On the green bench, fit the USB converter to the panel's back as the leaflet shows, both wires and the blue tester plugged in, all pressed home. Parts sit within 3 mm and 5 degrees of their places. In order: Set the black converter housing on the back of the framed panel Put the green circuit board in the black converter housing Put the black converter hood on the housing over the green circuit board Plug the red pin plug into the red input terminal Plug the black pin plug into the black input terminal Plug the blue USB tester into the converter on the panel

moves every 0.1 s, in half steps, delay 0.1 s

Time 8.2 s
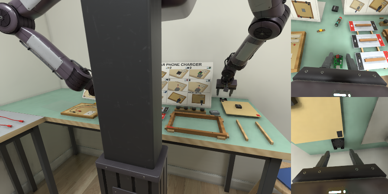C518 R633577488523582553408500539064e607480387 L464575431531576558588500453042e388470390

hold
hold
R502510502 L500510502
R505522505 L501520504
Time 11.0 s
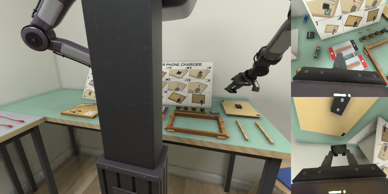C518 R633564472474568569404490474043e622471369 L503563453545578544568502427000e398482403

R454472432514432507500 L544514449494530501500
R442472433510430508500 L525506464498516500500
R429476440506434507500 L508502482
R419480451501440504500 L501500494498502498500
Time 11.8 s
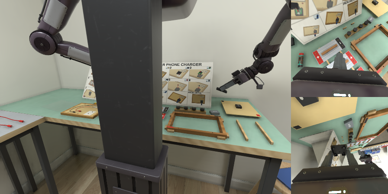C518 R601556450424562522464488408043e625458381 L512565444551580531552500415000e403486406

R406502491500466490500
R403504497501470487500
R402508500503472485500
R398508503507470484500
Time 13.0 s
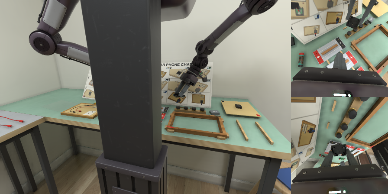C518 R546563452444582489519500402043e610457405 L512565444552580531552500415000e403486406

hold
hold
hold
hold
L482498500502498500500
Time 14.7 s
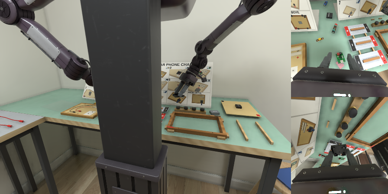C518 R545563452444582489519500402043e609457405 L465567434538576553582500442050e384462398

L496514456500492500500
L498508480
R500500500
hold
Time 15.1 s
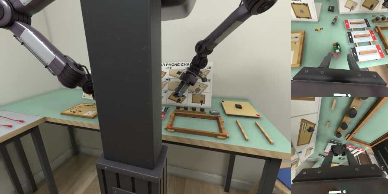C518 R546563452444582489519500402043e609457405 L463571424534575556586500448050e386466390

hold
hold
hold
hold
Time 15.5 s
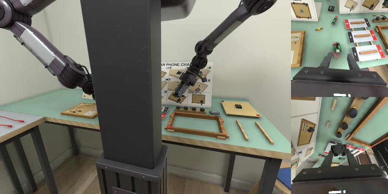C518 R545563452444582489519500402043e609457405 L463571424534576556586500448050e386466390

L502498498
hold
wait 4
L508504517498494500495
L515510540495486503492
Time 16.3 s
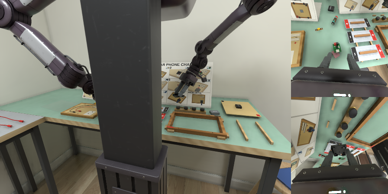C518 R545563452444582489519500402043e609457405 L464571425533576556586500450050e386467390

L521520565489474507500
L523526577485466507500
L520528559489472507500
L512528534495484503500
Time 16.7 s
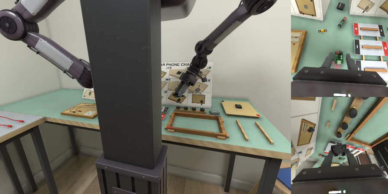C518 R546563452444582489519500402043e609457405 L469577440517582555595501469042e393477390

L505516511
L500504500500498500500
hold
hold
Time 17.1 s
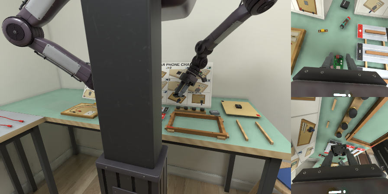C518 R546563452444582489519500402043e609457405 L469579442515582554596501472042e395480390

hold
hold
L500498500
hold
hold
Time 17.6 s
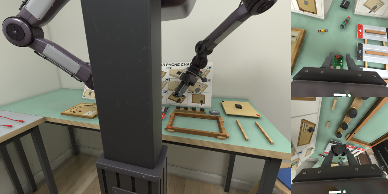C518 R546563452444582489519500402043e609457405 L469579442516582555596501472042e395480390

hold
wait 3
L500510502498500500500
L501522504
L501524504498500500500
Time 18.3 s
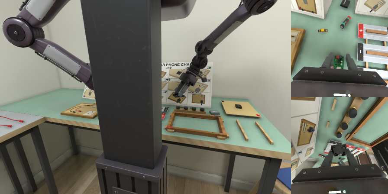C518 R546563452444582489519500402043e609457405 L469581443515583554596501472042e395480390

L502522500498500500460
L502512500498500500460
L502502498500500500460
hold
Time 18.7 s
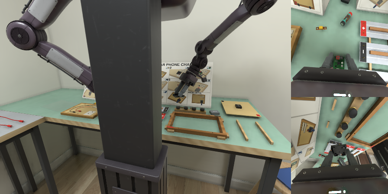C518 R546563452444582489519500402043e609457405 L469585443515584553596501472042e397482390

hold
L500500498500500500467
hold
hold
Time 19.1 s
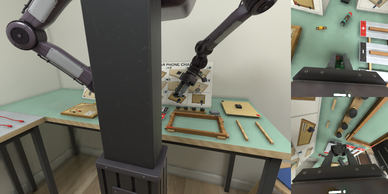C518 R546563452444582489519500402043e609457405 L469585443515584553596500472021e397482390

L500496500
L500482500
L504466499500502500500
L523452501502512498500
L546442504503522497500
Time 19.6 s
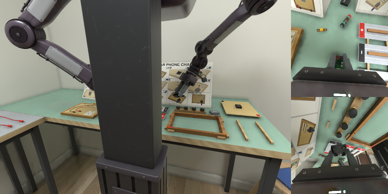C518 R546563452444582489519500402043e609457405 L470580443516583553595500470021e395479392

L576448508503536497500
L599460510505546497500
L607470513507550496500
L609478510507548496500e530532526
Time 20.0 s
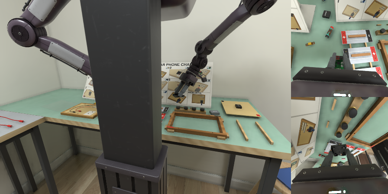C518 R545563452444582489519500402043e609457405 L485570445530582549585500448021e395480396

L603482510505542497500e536536525
L592484508503536497500e539534526
L567488505502524500500
L542492503502512500500
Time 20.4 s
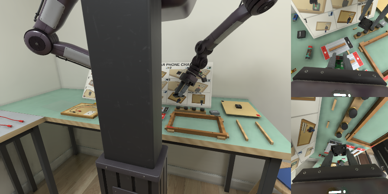C518 R546563452444582489519500402043e609457405 L510566448548579539562501422021e404488403

L518496500
hold
L500498498
hold
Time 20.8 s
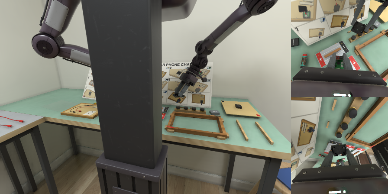C518 R546563452444582489519500402043e609457405 L514565449549578538560502420021e406489403

hold
B500501505
B501502513
B502504523
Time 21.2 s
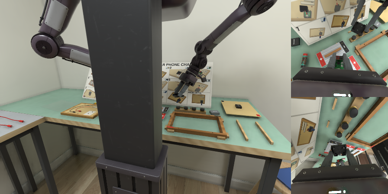C518 R544563453444582488521500402043e608457407 L512565449548578539561502421021e405489402

B503506532
B504507541
B505508549
B505509556
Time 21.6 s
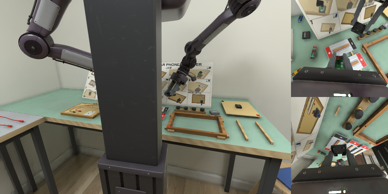C518 R532563459445582482531500405043e602457418 L500565452544578544569502428021e400489396

B506511562
B506512567
B506512572
B506513576
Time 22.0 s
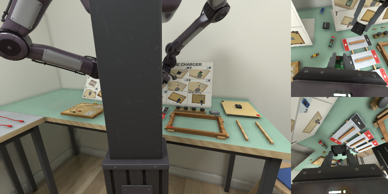C518 R507563467450582472549500413043e585457440 L477565454535578552582502443021e390489380

B507514578
B507514579
B507514579
B507513578
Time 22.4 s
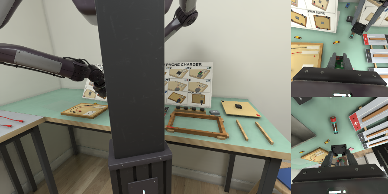C518 R471563470460582459571500429043e549457467 L446565449519578559594502467021e382489351

B507513575
B506513572
B506512568
B505510562
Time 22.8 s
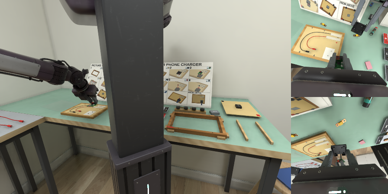C518 R441563464470582451585500447043e519457479 L422565439506578562599502489021e382489329

B505509556
B504508549
B504507541
B503506532
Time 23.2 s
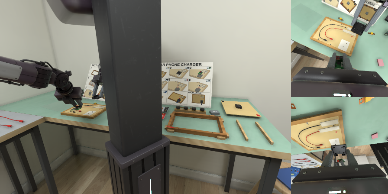C518 R423563457478582447592500461043e497457484 L407565429496578562600502504021e384489314

B502504523
B501502514
hold
hold
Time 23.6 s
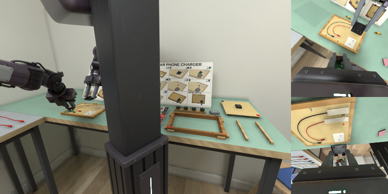C518 R417563454480582446594500465043e490457484 L403565425493578562600502509021e386489309

hold
hold
hold
hold
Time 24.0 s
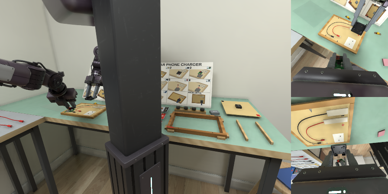C518 R417563454480582446594500465043e490457484 L403565425493578562600502509021e386489310

hold
hold
R501514496
R499532493
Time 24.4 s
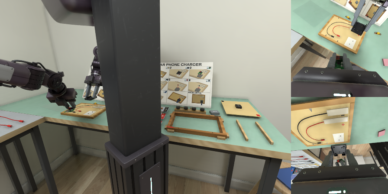C518 R417563454480582446594500465043e490457484 L403565425493578562600502509021e386489310

R497550489500498500500
R495560489501496501500
R497552491
R501536496
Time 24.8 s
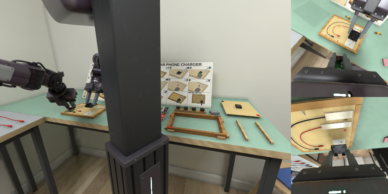C518 R416576452481582446594500467043e483464479 L403565425493578562600502509021e386489310

R501516499
hold
R501498499
hold
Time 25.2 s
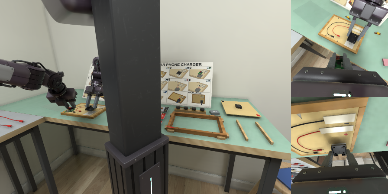C518 R416578452481582446594500467043e483466478 L403565425493578562600502509021e386489310

hold
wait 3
R497502483
R493506470500498500500
R495510474
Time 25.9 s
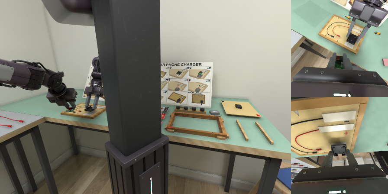C518 R415579450481582446594500467043e482466477 L403565425493578562600502509021e386489310

R499512487
R500514494
R501512499
R503512500
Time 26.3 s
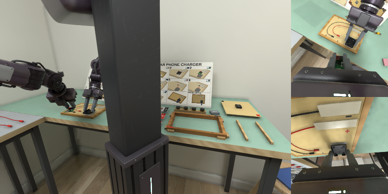C518 R415582447481582446595500468043e480469475 L403565425493578562600502509021e386489310

R503512500e485500493
R501508499500500500500
R501506499
R501502499
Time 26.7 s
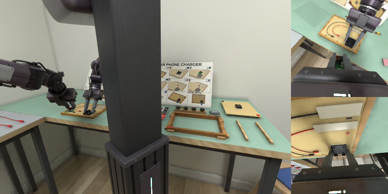C518 R415583447482582445595500468043e478468474 L403565425493578562600502509021e386489310

R503496500
R503492500
R501490499
R501490499
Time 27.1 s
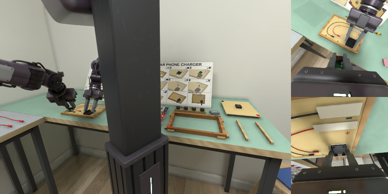C518 R415582447482582445595499468043e479468475 L403565426493578562600502509021e386489310

hold
hold
hold
hold
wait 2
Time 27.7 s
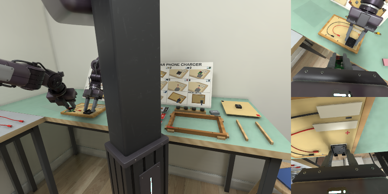C518 R415582447482582445595499468043e479467475 L403565425493578562600502509021e386489310

hold
R501502499
R501506499501500501515
hold
R503500500
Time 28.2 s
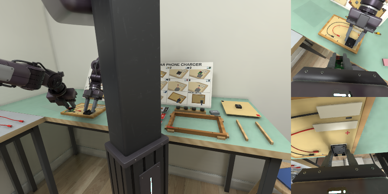C518 R415583447481582446595500467043e479468475 L403565425493578562600502509021e386489310

hold
R503496500
R504480501
R507460507
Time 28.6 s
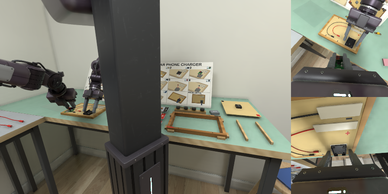C518 R415583447481582446595500468058e479468475 L403565425493578562600502509021e386489310

R510442513500504497500
R512428519500510494505
R524418522497526483500
R536416523495546472503
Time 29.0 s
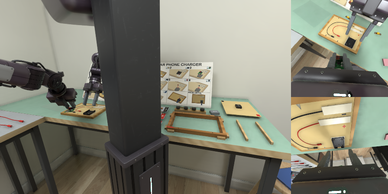C518 R417568451481583447592496462058e488457483 L403565425493578562600502509021e386489310

R544430522495564463500
R549448519495578457500
R551464515494582456500
R549474513492584457500
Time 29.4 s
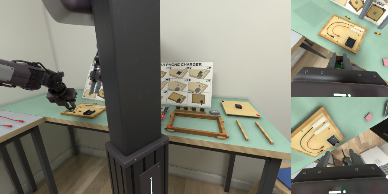C518 R426554456479586454556472422062e505452488 L403565425493578562600502509021e386489310

R548480512492584460500
R549484513492584463500
R551488515492586463500
R551490515493588465500
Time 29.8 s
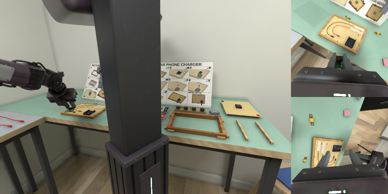C518 R436551459479590461497460408061e516452487 L403565425493578562600502509021e386489310

R551492515493588467505
R549494516492588469500
R551498518492590472500
R551500521492590474500e544488488
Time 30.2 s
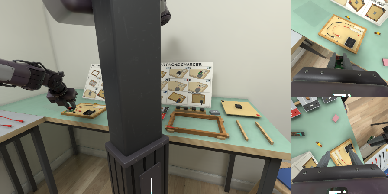C518 R447549463479593471431465437063e528451485 L403565425493578562600502509021e386489310

R551502521492590474497
R551502523493590476500
R552506525493590476500
R551508529493592479500
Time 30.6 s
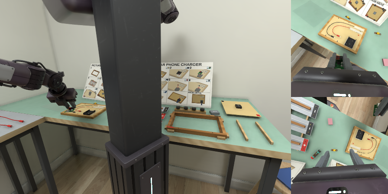C518 R458549468480596480402480499066e538449481 L403565425493578562600502509021e386489310

R549512533493590482500
R548514535495586483500
R543516536496580484500
R539516537497574486500 L501500501
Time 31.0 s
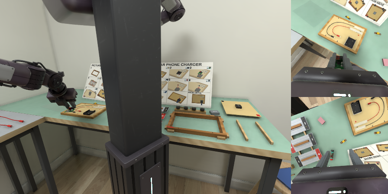C518 R471553477484598488428497569063e546447477 L403565425493578562600502509021e386489310

R535518536497566486500 L508502514501506499500
R531518534497560489500e499498501 L517506531504514499500
R529518536499558490500 L527510557509526497500
R529520539499556490500 L541514577513540496500
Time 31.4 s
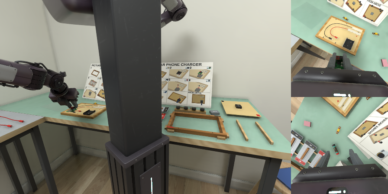C518 R477556484488599492465503594063e547447477 L405566429496577563600501504021e386491313

R529522539499554490500 L544522580513544496500
R528524540500552489500 L539528571513542496500
R526526541500550489500 L526530547510530499500
R523530541500548489500 L512528519506516500500
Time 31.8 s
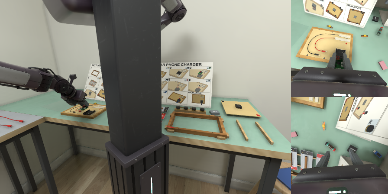C518 R484562495494600496512505599063e545450477 L414572448520570568596500471021e385497331

R522532540502546487500 L506516503
R522536537502544487500
R519544531502536490500
R514548526502528493500
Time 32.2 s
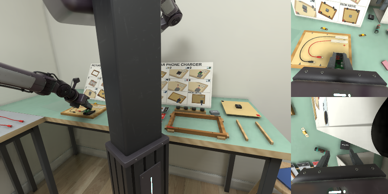C518 R489569503501600496543503590063e540454479 L416575450523569568594501467021e386497333

R508546517501518496500e469522505
R504538507501508499500
R501520501
hold
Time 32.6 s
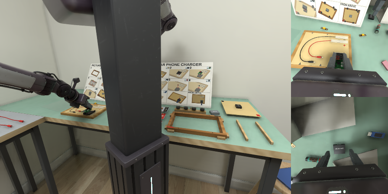C518 R491581508504600496556501583063e534460480 L416575450523570568594501467021e386498333

hold
hold
hold
hold
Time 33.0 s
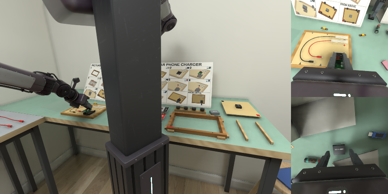C518 R491581508504600497556500583063e534460480 L416575450523570568594501467021e386498333

R497498497 L499500496
hold
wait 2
R500498497500502500500
hold
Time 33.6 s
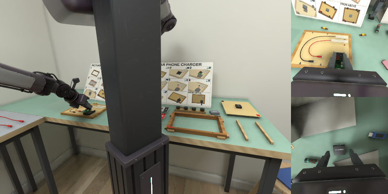C518 R491581507504600497556500583063e534460480 L415575449523570568594501467021e386498333

hold
L503500511
L505502526
L507506524500500497500
